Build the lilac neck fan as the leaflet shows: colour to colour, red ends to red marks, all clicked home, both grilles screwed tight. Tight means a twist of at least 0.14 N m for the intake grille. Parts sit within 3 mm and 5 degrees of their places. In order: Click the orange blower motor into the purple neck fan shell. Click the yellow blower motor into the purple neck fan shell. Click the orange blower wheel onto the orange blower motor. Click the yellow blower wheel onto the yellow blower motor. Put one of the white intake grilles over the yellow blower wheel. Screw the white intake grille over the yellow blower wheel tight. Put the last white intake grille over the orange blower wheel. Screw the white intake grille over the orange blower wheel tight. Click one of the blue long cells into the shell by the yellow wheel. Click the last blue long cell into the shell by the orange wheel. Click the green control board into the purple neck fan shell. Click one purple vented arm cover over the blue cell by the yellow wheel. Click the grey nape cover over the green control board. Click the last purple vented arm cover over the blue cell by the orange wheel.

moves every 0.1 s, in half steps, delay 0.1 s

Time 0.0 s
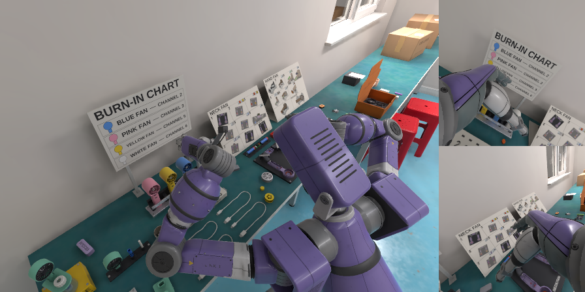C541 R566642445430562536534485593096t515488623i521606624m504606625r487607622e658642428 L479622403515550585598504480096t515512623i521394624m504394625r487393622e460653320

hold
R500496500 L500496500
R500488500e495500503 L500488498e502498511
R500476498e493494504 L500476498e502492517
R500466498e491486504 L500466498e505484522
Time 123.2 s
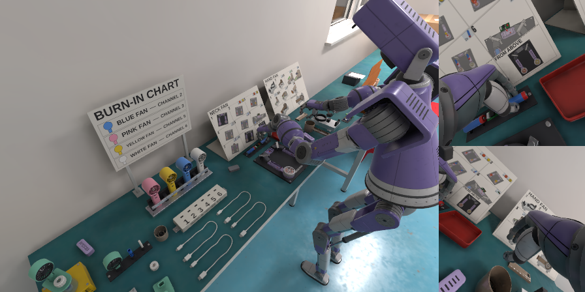C541 R625695546476591533431460560028t515525625i524568625m506568625r490540567e726637517 L560718517500600500571500430013t515469624i524442626m506440625r490460563e590665425

L505454495509512504500r500500497
L509466488518522510500e482518446
L516476483522528511500r500499497
L519480480522530513500
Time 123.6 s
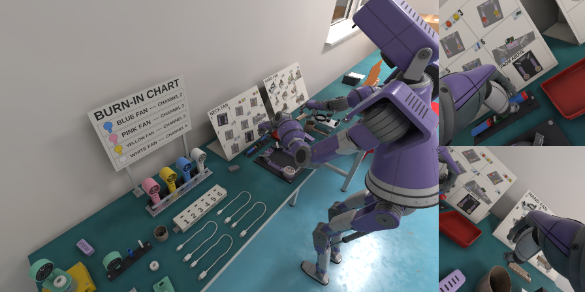C541 R625695546476591533431460560028t515525625i524568625m506568625r490540567e726637517 L561711517497600507565507424013t515469624i524442626m506441625r490460559e588666419

L523484479520532513500
L524488475517532514500r500499498
L524492475515534514500
L527494473513534515500
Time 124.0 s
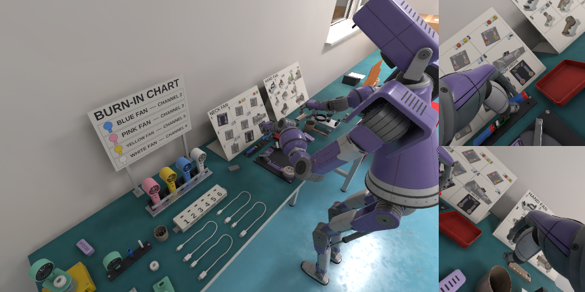C541 R625695546476591533431460560028t515525625i524568625m506568625r490540567e726637517 L565707513490597522545524414013t515469624i524442626m506441625r490459557e585670406

L527496473509534514500
L531496472505536514500
L529498472501536513500
L529498472497538514500
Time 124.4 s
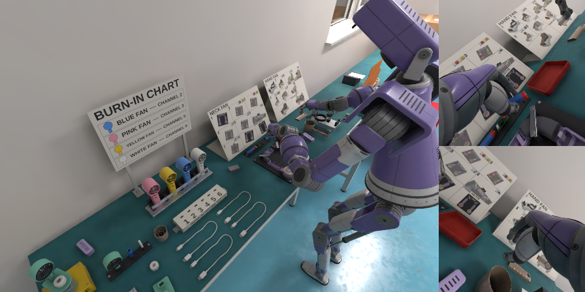C541 R625695546476591533431460560028t515525625i524568625m506568625r490540567e726637517 L570706507487594532520534408013t515469624i524442626m506441625r490458556e580669395

L529498472495538513500
L531498472493538511500
L531500472493536511500
L529500472493538511500
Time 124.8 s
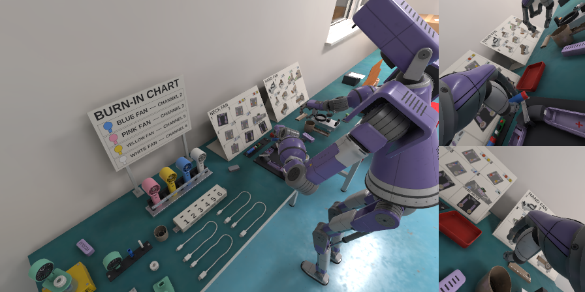C541 R625695546476591533431460560028t515525625i524568625m506568625r490540567e726637517 L577706502487594533492532406013t515469624i524442626m506441625r490458556e571663389

L529500474489536510500
L528500476484536507500
L528500478481534504500
L523500479479534501500
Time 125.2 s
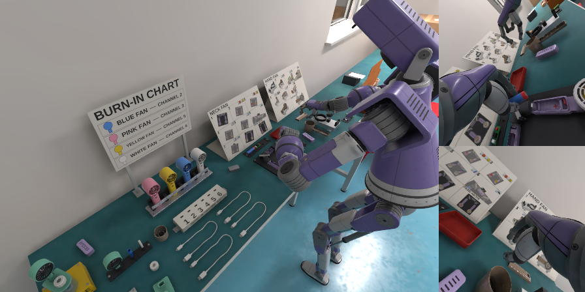C541 R625695546476591533431460560028t515525625i524568625m506568625r490540567e726637517 L583706496488595529466524409013t515469624i524442626m506441625r490458556e562654389

L523500479478534499500
L523502481476532496500
L523502483475532494500
L522504485475530492500
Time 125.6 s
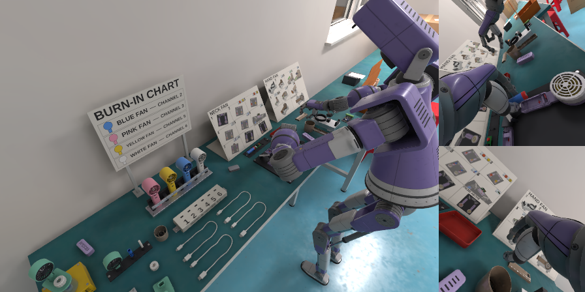C541 R625695546476591533431460560028t515525625i524568625m506568625r490540567e726637517 L588706491493598518446511417013t515469624i524442626m506441625r490458556e555646394

L517510490477528493500
L510514494479522493500
L504510499487514495500
hold
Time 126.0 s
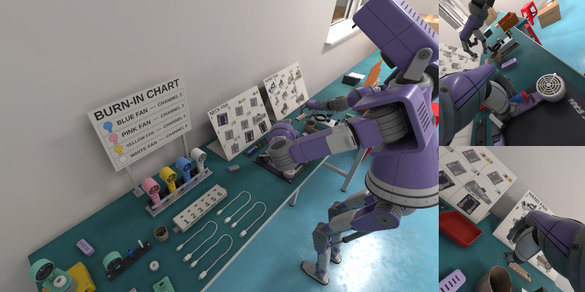C541 R625695546476591533431460560028t515525625i524568625m506568625r490540567e726637517 L592708488499600502431501428013t515469624i524442626m506441625r490458556e554642402

hold
hold
L500518500500498500500
L502536500500496500500e507510506
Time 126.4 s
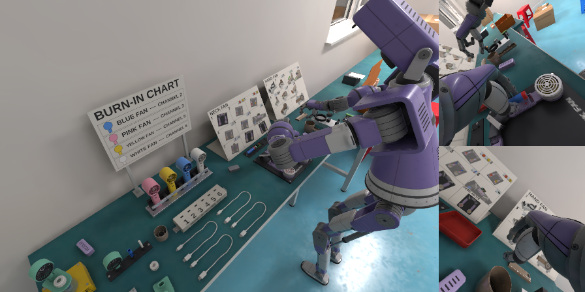C541 R625695546476591533431460560028t515525625i524568625m506568625r490540567e726637517 L592709488500600500429500430013t515469624i524442626m506441625r490458556e555642404

L502538500
L500522502t503481494r500499500
R500500500
hold
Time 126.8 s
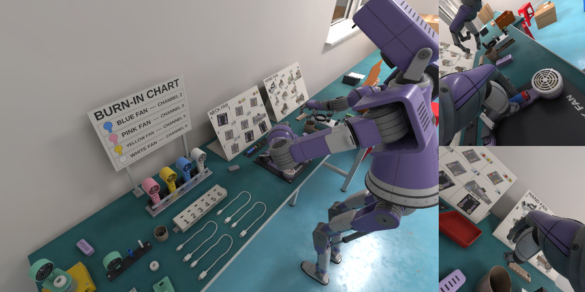C541 R625695546476591533431460560028t515525625i524568625m506568625r490540567e726637517 L592715488500600500430500428013t515469624i524442626m506441625r490458556e556644404

L499504498
hold
Lt502486496i499508498m500506498
Lt501495499i500503499m500502499
Lt500501500i500499500m500499500
Lt500501500m500499500
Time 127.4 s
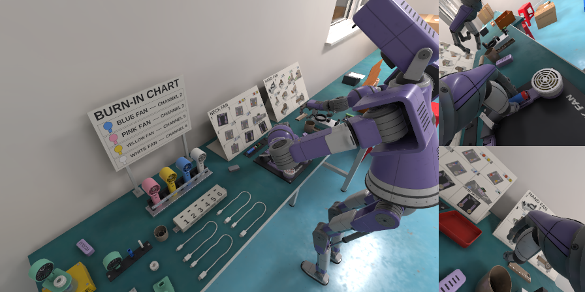C541 R625695546476591533431460560028t515525625i524568625m506568625r490540567e726637517 L592715488500600500430501428013t515469624i524441626m507440625r490457556e556644404

L500502498t500502500i499498500m500498500
L498488500t500502500i500498500m500498500
L498474500t500505500i500493500m500494500r500501502
L498476500t500503500r500501505
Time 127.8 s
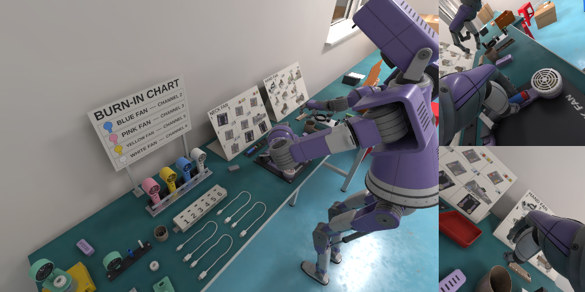C541 R625695546476591533431460560028t515525625i524568625m506568625r490540567e726637517 L592714488500600500430500428018t515471625i524439626m507438625r490457556e556644404

L500490500t500501500r500503506
Lm500499500r500502506
Lr500501505
Lt500496500i500505500m500503500r500500504
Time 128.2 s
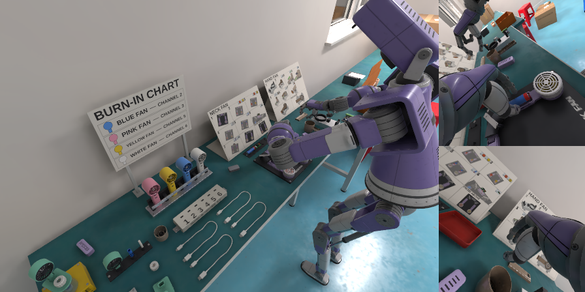C541 R625695546476591533431460560028t515525625i524568625m506568625r490540567e726637517 L592711488500600500430500428026t515474625i524433626m507433626r490460562e555643404

Lt500494500i500507500m500506500
Li500507500
Lt500495500i500508499m500506500
Lt500495500i500507499m500506500
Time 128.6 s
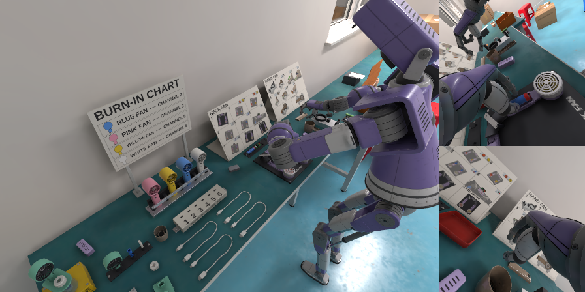C541 R625695546476591533431460560028t515525625i524568625m506568625r490540567e726637517 L592711488500600500430500428017t515470625i524438626m507437626r490460566e555643404

Lt500495500i500507500m500506500
Lt500495500i500505500m500506500
Lt500495500i500505500m500506500
L500502500t500495500m500501500
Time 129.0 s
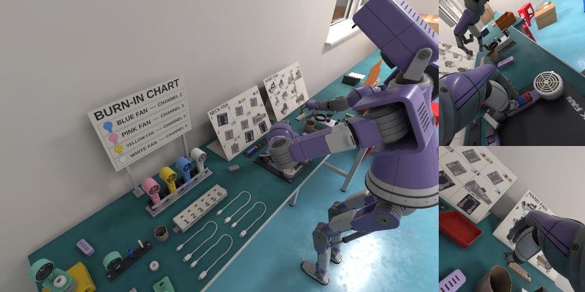C541 R625695546476591533431460560028t515525625i524568625m506568625r490540567e726637517 L592711488500600500430500428003t515463625i524446626m507444626r490460566e555643404

L499508498i499501500m499502499
L499516498t500494497i498504498m499505497r500500499
L499520498r500500498
L498522500
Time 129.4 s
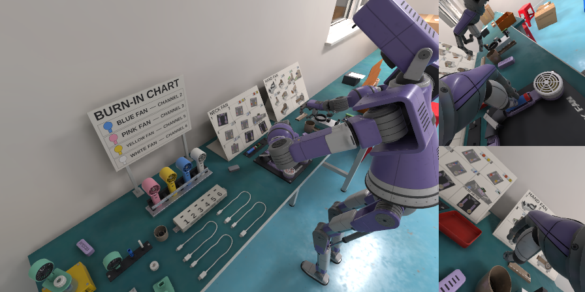C541 R625695546476591533431460560028t515525625i524568625m506568625r490540567e726637517 L592712488500600501430501428000t515459625i524449626m506445626r490460566e555643404

L499516498
Lr500500499
hold
hold
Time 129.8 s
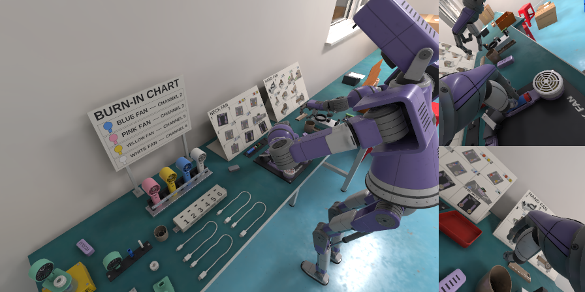C541 R625695546476591533431460560028t515525625i524568625m506568625r490540567e726637517 L592713488501600501430501428000t515460624i523450625m506446625r490460564e556644404

R473504473497502503500e479520501 L495492495500498502500i500502500
R447506446492504506500 L491470488501494502500t501501500i501495501m500497500
R428506430489506510500 L481460475509484504500t500515501i501484501m500486500r500500502
R435506435491506510500 L474464461517474508500t500524501i502474501m500476501r500500503
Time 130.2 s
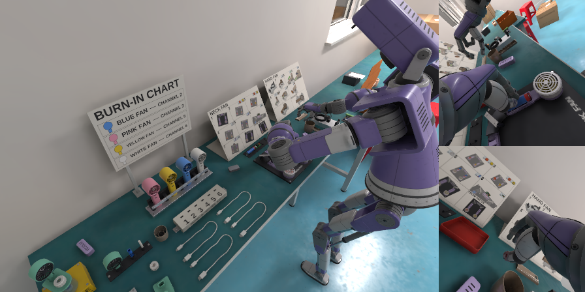C541 R618696539474591531433460562028t515525625i524568625m506568625r490540567e722641516 L591709487499600502432501426000t515460623i524448626m506446625r490460563e554643402

R459506455494504507500 L473476448521466509500t500521501i500482500
R486502482 L472480444523464507500t500513500i499487499m500488500
L470488444521466507500m500496500
L466492443521466505500
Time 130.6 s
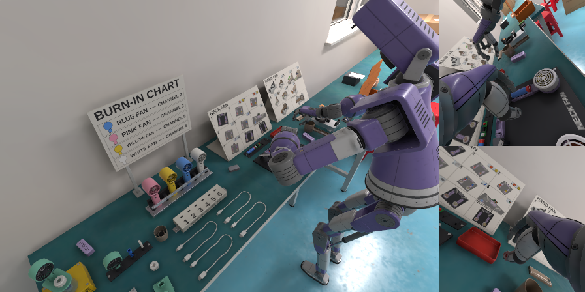C541 R611697532471591528436459565028t515525625i524568625m506568625r490540567e715650513 L585704477492598515451509413042t515482624i524426626m506424625r490460566e552641384

L464494442519466505500
L463496438520464503500
L463496438518462502500
L461498439514462501500
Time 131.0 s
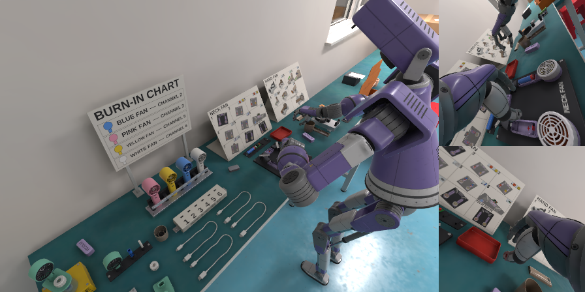C541 R611697532471591528436459565028t515525625i524568625m506568625r490540567e715650513 L577703465484595526473521406045t515483624i523423625m506423625r490460566e558642363

L459496437513460499500
L458496435513460499500
L460496435513460499500
L458498435513460499500
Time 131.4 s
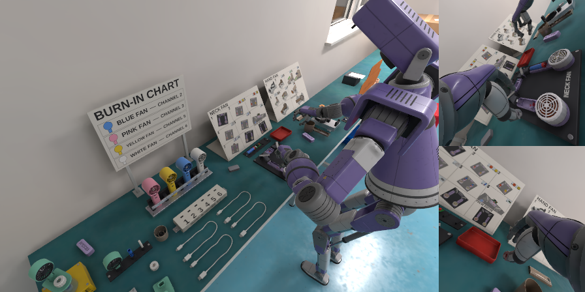C541 R611697532471591528436459565028t515525625i524568625m506568625r490540567e715650513 L570702454479593529496529404045t515483624i523423625m506423625r490460566e566640347

L459498437513462497500
L457498437511460496500e549488450
L457496437509458496500e545488459
L457496437505458497500
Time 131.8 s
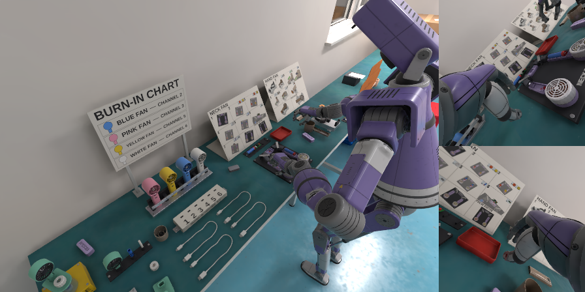C541 R611697532471591528436459565028t515525625i524568625m506568625r490540567e715650513 L560700440472591530526538411045t515483624i523423625m506423625r490460566e576637335

L457498437503458497500
L457496437501458496500
L459496437499458496500
L459496439497458495500e516488485
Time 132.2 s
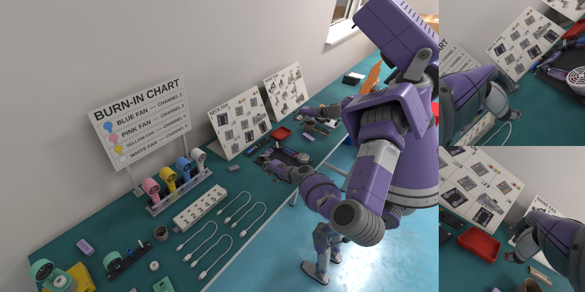C541 R611697532471591528436459565028t515525625i524568625m506568625r490540567e715650513 L551699427467591524552538423045t515483624i523423625m506423625r490460566e584634328

L463498448495462497500
L471498458495470497500
L483498476496482499500
L494500488
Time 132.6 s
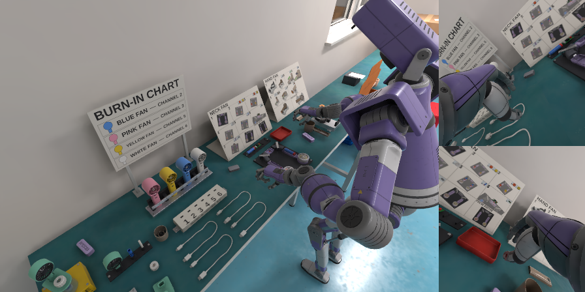C541 R611697532471591528436459565028t515525625i524568625m506568625r490540567e715650514 L544698417466593514569535437045t515483624i523423625m506423625r490460566e586632325

hold
hold
B501501500
B509505500
B522512500
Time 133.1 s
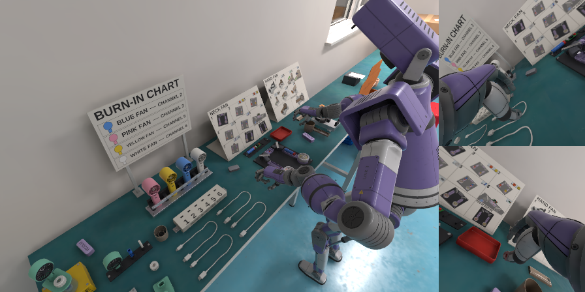C541 R611697532471591528436459565028t515525625i524568625m506568625r490540567e715650514 L544698416465593512570535438045t515483624i523423625m506423625r490460566e587632325

B536518500
B542522500
L493504503 B539520500
B526514500
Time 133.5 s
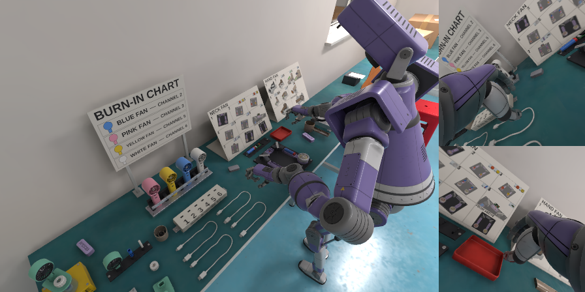C541 R598697536471591528436459565028t515525625i524568625m506568625r490540567e702650518 L530698420465593512570535438045t515483624i523423625m506423625r490460566e573632329

hold
hold
hold
hold
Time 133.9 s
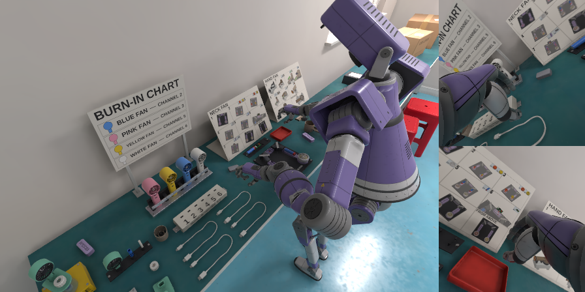C541 R590697539471591528436460565028t515525625i524568625m506568625r490540567e694650520 L522699422465593512570534437045t515483624i523423625m506423625r490460566e566632332

hold
hold
R500500500
hold
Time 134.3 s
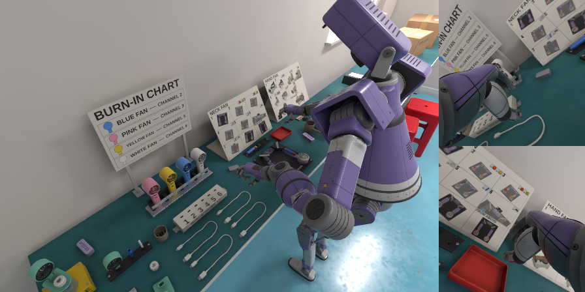C541 R591697538471591528436459565028t515525625i524568625m506568625r490540567e695650520 L523699422465593512570535437045t515483624i523423625m506423625r490460566e566632332

hold
R476500480497500503500 L470496472498494501500
R452500458494498507500 L439492443495486503500
R431502436492498508500 L425492427495484503500e500458484
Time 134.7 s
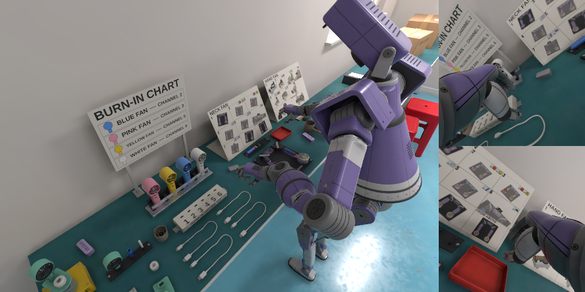C541 R589697537470591528437459566028t515525625i524568625m506568625r490540567e694651519 L521698420464593511571535438045t515483624i523423625m506423625r490460566e566631331

R420502428492496508500 L430492432495484503500e501466486
R413500422492496508500 L453494456e504482491
R415500425492498506500 L481498483e503496497
R415500425490498506500 L499498498500498502500
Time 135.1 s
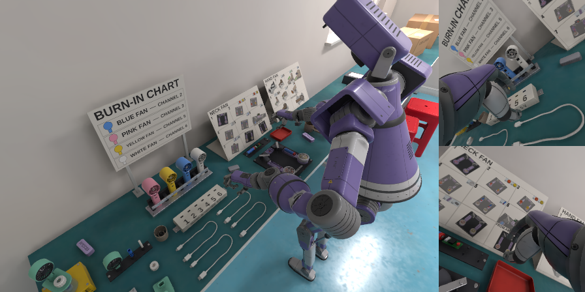C541 R574697523464591522437459566028t515525625i524568625m506568625r490540567e681661514 L508697408462592505576534444045t515483624i523423625m506423625r490460566e566625328

R415500425491498504500e413530461
R416502427491498504500e413520461
R415504425491498502500e412518455
R415514425492498500500e413516449
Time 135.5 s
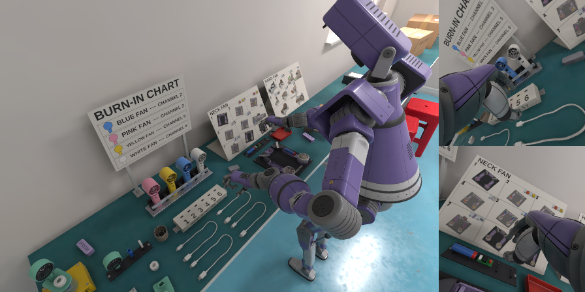C541 R558697510461591517438461568028t515525625i524568625m506568625r490540567e663668506 L508696407461592505576535445045t515483624i523423625m506423625r490460566e567625328

R420522430492498498500e418510448 L500500500
R442540451492498498500e444506458
R468554472495498497500e470506470
R490542489
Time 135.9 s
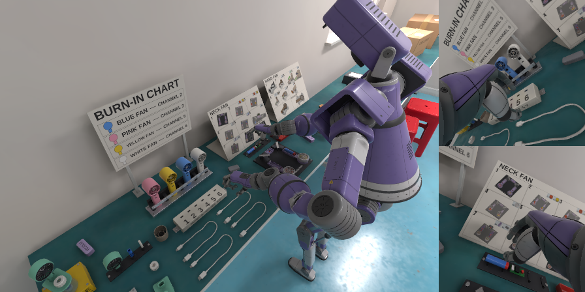C541 R541701495461592511437465570028t515525625i524568625m506568625r490540567e646670496 L508696407461592505576535445045t515483624i523423625m506423625r490460566e567625328

R499516498498500500500
hold
hold
R502480500t500498500i500503500m500502500 L510504527504504499500t500497500i500503500m500503500
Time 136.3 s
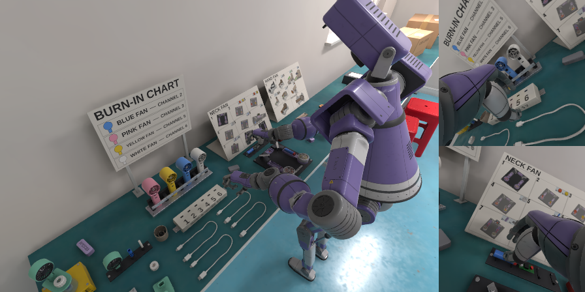C541 R539707493463592509436468570028t515525625i524568625m506568625r490540567e645671494 L508696407461592505576535445045t515483624i523423625m506423625r490460566e567625328

R509458504t500493500i500507500m500507500 L519506558509506498500t500494500i500505500m500505500e477524521
R535450518504498501500i500507500 L528506583511508498500i500505500m500505500
R566458536508496502500 L533508594511508498500t500496500i500505500m500505500
R586474545510494502500e588492554 L536510599511508496500t500497500i500504500m500504500
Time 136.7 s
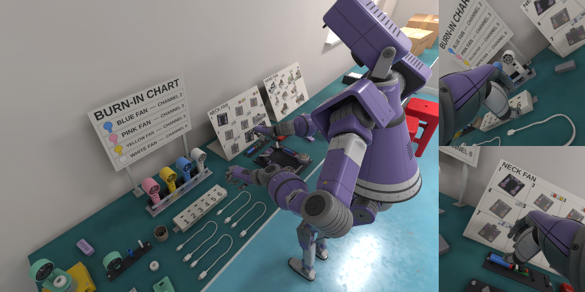C541 R541700494462592509436467569038t515520625i524574625m506574625r490540567e647670497 L511697417463592510574536444036t515479624i523428625m506427625r490460566e563629332

R591488548510494502500e594484553 L536508601511510496500t500501500i500501500m500501500
R591496548508494500500e594480547 L534508598509510496500t501492498i500504499m500504498r500500499
R593500549509496496500e595474541 L535510603510510494500t500499500i500501500m500501500r500500499
R591500548510496494500e592468538 L536510601508508494500t500496500i500503500m500503500
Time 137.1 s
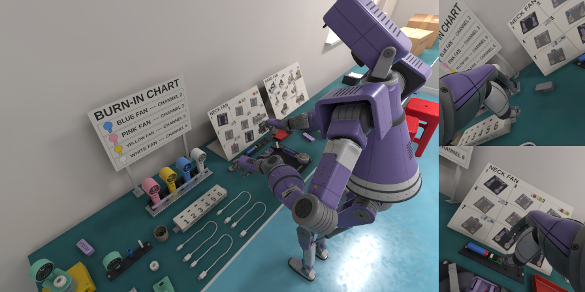C541 R559697504461591514434462564042t515518625i524575625m506575625r490540567e666668507 L519699438465592519572539442031t515476624i523431625m506431625r490460566e563645342

R591500548510496494500e592458536 L537508603508510494500t501489498i499506499m500506499r500500498
R591502548510496494500e591454534 L536510599507510496500t500499500i500501500m500501500r500500501
R591500548510496492500e587446531 L536508601507510496500t500503501i500498501m500498501
R591502548511496490500e584440528 L534510600506508493500t499507502i501496501
